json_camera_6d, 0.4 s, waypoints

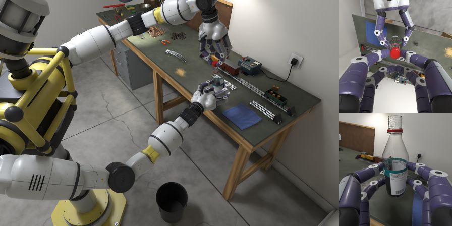R 311 -164 1384, 62 -56 55, 76 26 -60, 65, tips 29 -45 234, 29 46 234, -29 47 234, -29 -46 234. L 280 -315 1273, 30 68 67, -68 -34 65, 27, tips 29 25 235, 29 -28 234, -29 -10 228, -29 10 229. Camera 1858, -1 -72 -70
{"right": {"position": [0.311, -0.164, 1.384], "rotation": [-0.192, -0.788, -0.585, 0.759, 0.259, -0.598], "gripper": 0.065, "thumb": [0.029, -0.045, 0.234], "index": [0.029, 0.046, 0.234], "middle": [-0.029, 0.047, 0.234], "ring": [-0.029, -0.046, 0.234]}, "left": {"position": [0.280, -0.315, 1.273], "rotation": [-0.668, 0.648, -0.366, -0.683, -0.339, 0.647], "gripper": 0.027, "thumb": [0.029, 0.025, 0.235], "index": [0.029, -0.028, 0.234], "middle": [-0.029, -0.010, 0.228], "ring": [-0.029, 0.010, 0.229]}}

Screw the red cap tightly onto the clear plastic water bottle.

{"right": {"position": [0.311, -0.164, 1.384], "rotation": [-0.192, -0.788, -0.585, 0.759, 0.258, -0.598], "gripper": 0.050, "thumb": [0.029, -0.021, 0.226], "index": [0.029, 0.010, 0.223], "middle": [-0.029, 0.009, 0.222], "ring": [-0.029, -0.010, 0.223]}, "left": {"position": [0.280, -0.312, 1.274], "rotation": [-0.663, 0.654, -0.365, -0.688, -0.340, 0.641], "gripper": 0.012, "thumb": [0.029, -0.003, 0.223], "index": [0.029, 0.010, 0.218], "middle": [-0.029, 0.008, 0.220], "ring": [-0.029, -0.008, 0.220]}}
